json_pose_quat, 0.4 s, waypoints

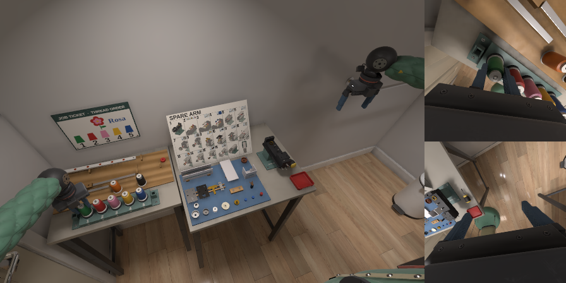R 754 -341 1189, 0 0 -100, 0 -100 0, 110. L 565 847 927, 1 0 -100, 55 -84 1, 33. Base. Camera 125 361 1722, 68 -9 -73, -13 -99 0
{"right": {"position": [0.754, -0.341, 1.189], "rotation": [0.001, 1.000, 0.000, -0.001], "gripper": 0.110}, "left": {"position": [0.565, 0.847, 0.927], "rotation": [0.002, 0.958, 0.286, 0.003], "gripper": 0.033}, "base": [0.000, 0.000, 0.000]}

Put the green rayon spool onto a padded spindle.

{"right": {"position": [0.755, -0.341, 1.189]}, "left": {"position": [0.564, 0.847, 0.927], "gripper": 0.044}}
